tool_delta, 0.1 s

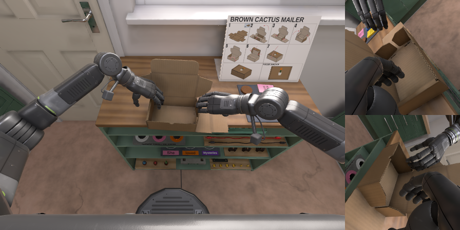R 144 502 353, -10 87 49, -99 -15 6, 59, tips 15 10 125, 21 84 126, 4 84 125, -12 85 122, -28 87 110. L -100 517 394, -1 100 7, -100 -2 7, 74, tips 15 -2 125, 21 -92 126, 4 -92 126, -12 -91 122, -27 -93 108. Base. Head 0 55. Camera 1400, 0 83 55, 100 0 0

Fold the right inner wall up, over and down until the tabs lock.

R523484499493519506499t500500500i500500500m500500500r500500500l500500500 L495491502500496500521t500511500i500490500m500489500r500490500l499491496 B500500500
